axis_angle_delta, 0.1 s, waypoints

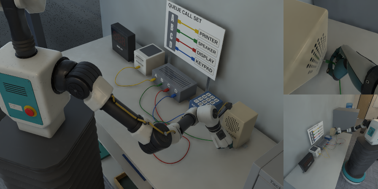R 350 -680 29, 49 -3 -87, -57 -77 -29, 1, tips 17 34 106, 19 55 108, 7 46 62, -10 43 56, -22 42 51. Base. Camera -651 -615 1119, 72 25 -65, 33 -95 0

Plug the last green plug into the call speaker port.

position: 0.4 -0.2 0.1; rotation: -0.74 -0.60 0.30 0.1; gripper: 0.0; thumb: 0.2 0.8 -0.3; index: 0.2 -0.8 -0.5; middle: 0.0 -0.1 0.1; ring: 0.0 0.0 0.0; little: 0.1 -0.1 0.1
base: 0.0 0.0 0.0
